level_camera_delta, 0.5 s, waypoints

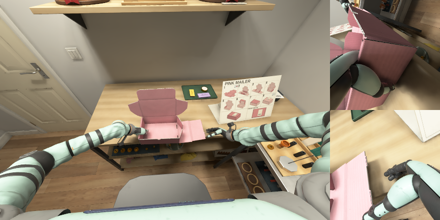R 269 621 330, -89 46 3, 33 58 74, 80, tips 13 -7 104, 18 85 105, 3 86 105. L -149 659 355, -4 91 42, -100 -1 -5, 5, tips 11 -30 104, 17 -47 104, 3 -48 104. Base. Head -4 49. Camera 678, 0 77 64, 100 0 0

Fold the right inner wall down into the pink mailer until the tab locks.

R451510500500501500499t500500500i500500500m500500500 L500503500501500500495t501489497i500505498m500502499 B500500500 E501500
